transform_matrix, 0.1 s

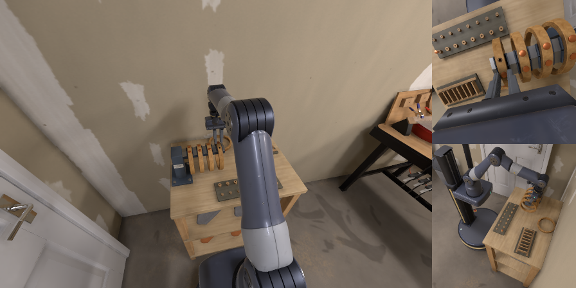R 596 30 190, -21 0 -98, -3 100 1, 17. Base. Head -10 43. Camera 24 140 711, 72 -12 -68, -17 -99 0
matrix: -0.978 -0.034 -0.208 0.596 -0.035 0.999 0.000 0.030 0.208 0.007 -0.978 0.190; gripper: 0.017
base: 0.000 0.000 0.000
head: -0.169 0.749

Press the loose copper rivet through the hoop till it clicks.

matrix: -0.977 -0.034 -0.210 0.597 -0.033 0.999 -0.009 0.031 0.210 -0.002 -0.978 0.194
